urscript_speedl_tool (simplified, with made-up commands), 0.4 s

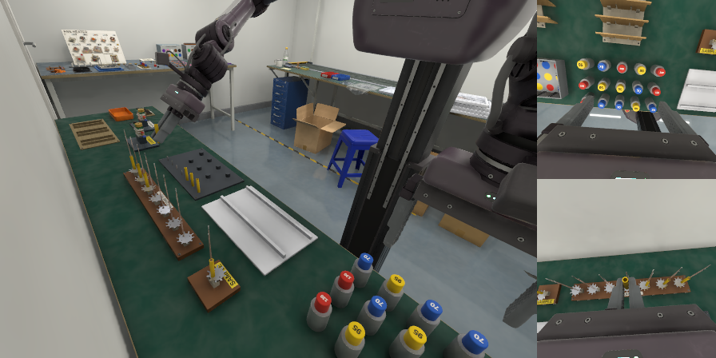R -243 242 533, -53 72 -45, -65 0 76, 7. L 208 214 168, 0 100 0, -65 0 76, 110. Base. Camera 430, 3 54 84, 100 -6 0

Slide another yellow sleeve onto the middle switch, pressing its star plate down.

right: speedl(in_tool([0.052, 0.000, 0.062, 0.00, 0.00, 0.00]), a=5)
right: rq_move(238)
left: speedl(in_tool([0.000, 0.000, 0.000, 0.00, 0.00, 0.00]), a=5)
left: rq_move(0)
set_base([0.000, 0.000, 0.000])
